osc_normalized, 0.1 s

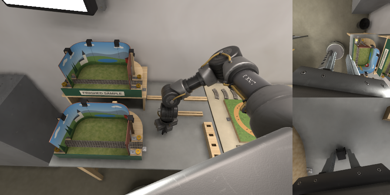R 411 -239 25, 0 0 -100, 1 -100 0, 38. L 330 401 498, 0 -1 -100, 82 -57 0, 31. Base. Head -20 52. Camera 121 -25 770, 58 -21 -79, -34 -94 0

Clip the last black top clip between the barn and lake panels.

[0.000, 0.000, 0.000, 0.000, 0.000, 0.000, 0.32, 0.000, 0.000, 0.000, 0.000, 0.000, 0.000, 0.43, 0.000, 0.000, 0.000, 0.000, 0.000]
